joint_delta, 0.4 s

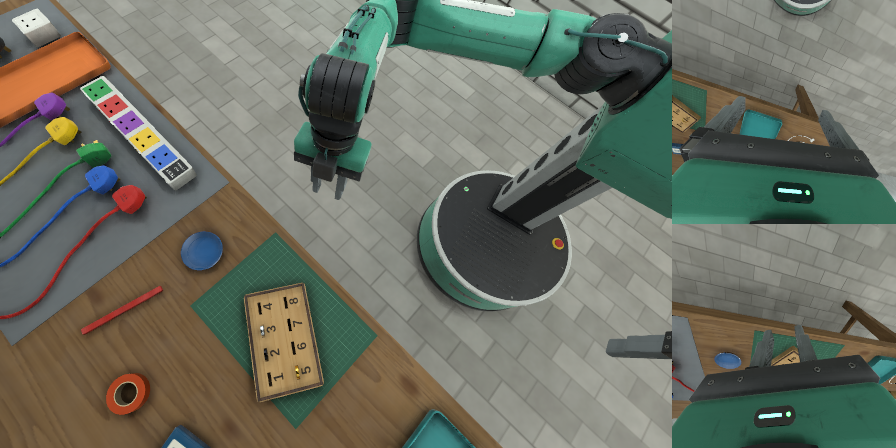R joints 61 76 -42 97 87 -102 4, 545 -534 141, 14 9 -99, -25 97 5, 32. L joints 116 11 -93 79 -65 96 -111, 577 -32 273, 0 0 -100, 0 100 0, 110. Torso joints 459. Camera 786 -411 660, -34 -13 -93, -55 83 9

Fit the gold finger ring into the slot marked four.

R547378470396444542405490
